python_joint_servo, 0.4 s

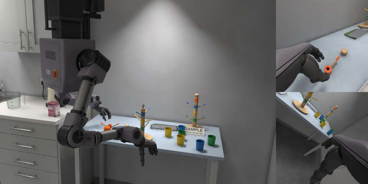R joints -37 13 120 2 -37 -5, 302 -328 914, 17 -17 -97, 97 22 13, 96, tips 15 -12 123, 26 105 124, 5 106 125, -11 40 66, -27 37 59. L joints 13 25 67 44 -41 12, 559 434 884, 17 -42 -89, -93 -38 0, 48, tips 15 -15 125, 23 -78 125, 5 -79 126, -11 -40 66, -27 -38 59. Torso joints 616. Base. Camera -587 -1201 1568, 66 72 -22, 74 -67 3
right.servo_j([-0.649, 0.229, 2.103, 0.042, -0.648, -0.086])
right.gripper.move(0.096)
right.move_thumb(0.015, -0.012, 0.123)
right.move_index(0.026, 0.105, 0.124)
right.move_middle(0.005, 0.106, 0.125)
right.move_ring(-0.011, 0.040, 0.066)
right.move_little(-0.027, 0.037, 0.059)
left.servo_j([0.231, 0.434, 1.170, 0.768, -0.713, 0.205])
left.gripper.move(0.048)
left.move_thumb(0.015, -0.015, 0.125)
left.move_index(0.023, -0.078, 0.125)
left.move_middle(0.005, -0.079, 0.126)
left.move_ring(-0.011, -0.040, 0.066)
left.move_little(-0.027, -0.038, 0.059)
torso.move(0.616)
base.move(0.000, 0.000, 0.000)

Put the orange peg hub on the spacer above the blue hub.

left.servo_j([0.334, 0.374, 0.934, 0.829, -0.619, 0.035])
left.move_middle(0.005, -0.078, 0.126)
left.move_ring(-0.011, -0.040, 0.065)
left.move_little(-0.027, -0.038, 0.058)
